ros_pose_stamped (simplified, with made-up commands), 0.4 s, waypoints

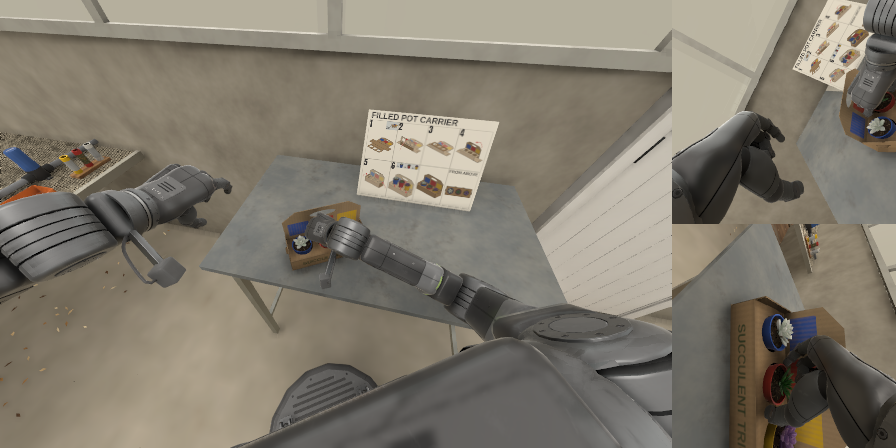R 458 -128 63, 39 -38 -84, 71 71 0, 43, tips 15 7 124, 15 85 126, 6 44 67, -10 42 58, -22 40 53. L 444 102 284, 54 -6 -84, -53 75 -40, 42, tips 15 -8 125, 15 -85 125, 6 -44 74, -10 -40 66, -21 -39 60. Base. Head -19 49. Camera 70 -24 595, 62 -21 -76, -32 -95 0
right_pose: {position: {x: 0.4584, y: -0.1275, z: 0.0634}, orientation: {x: 0.368, y: 0.885, z: -0.107, w: 0.263}}
right_gripper: {position: 0.0426}
right_thumb: {thumb_x: 0.0147, thumb_y: 0.0071, thumb_z: 0.1244}
right_index: {index_x: 0.0151, index_y: 0.0852, index_z: 0.1255}
right_middle: {middle_x: 0.0062, middle_y: 0.0442, middle_z: 0.0667}
right_ring: {ring_x: -0.0099, ring_y: 0.0416, ring_z: 0.0584}
right_little: {little_x: -0.0219, little_y: 0.0403, little_z: 0.0526}
left_pose: {position: {x: 0.4440, y: 0.1018, z: 0.2844}, orientation: {x: -0.329, y: 0.901, z: -0.127, w: 0.254}}
left_gripper: {position: 0.0418}
left_thumb: {thumb_x: 0.0151, thumb_y: -0.0076, thumb_z: 0.1247}
left_index: {index_x: 0.0150, index_y: -0.0852, index_z: 0.1253}
left_middle: {middle_x: 0.0064, middle_y: -0.0436, middle_z: 0.0743}
left_ring: {ring_x: -0.0098, ring_y: -0.0405, ring_z: 0.0658}
left_little: {little_x: -0.0211, little_y: -0.0388, little_z: 0.0596}
base: {forward: 0.0000, left: 0.0000, turn_left: 0.000}
head: {pan: -0.323, tilt: 0.852}

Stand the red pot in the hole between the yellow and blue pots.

right_pose: {position: {x: 0.4554, y: -0.1269, z: 0.0851}, orientation: {x: 0.368, y: 0.885, z: -0.107, w: 0.263}}
right_gripper: {position: 0.0417}
right_thumb: {thumb_x: 0.0146, thumb_y: 0.0080, thumb_z: 0.1244}
right_index: {index_x: 0.0151, index_y: 0.0848, index_z: 0.1255}
right_middle: {middle_x: 0.0062, middle_y: 0.0434, middle_z: 0.0741}
right_ring: {ring_x: -0.0099, ring_y: 0.0392, ring_z: 0.0645}
right_little: {little_x: -0.0210, little_y: 0.0395, little_z: 0.0557}
left_pose: {position: {x: 0.4441, y: 0.1018, z: 0.2843}, orientation: {x: -0.329, y: 0.901, z: -0.126, w: 0.254}}
left_gripper: {position: 0.0424}
left_thumb: {thumb_x: 0.0152, thumb_y: -0.0075, thumb_z: 0.1247}
left_index: {index_x: 0.0150, index_y: -0.0854, index_z: 0.1253}
left_middle: {middle_x: 0.0064, middle_y: -0.0438, middle_z: 0.0736}
left_ring: {ring_x: -0.0099, ring_y: -0.0405, ring_z: 0.0658}
left_little: {little_x: -0.0208, little_y: -0.0388, little_z: 0.0597}
base: {forward: 0.0000, left: -0.0001, turn_left: 0.000}
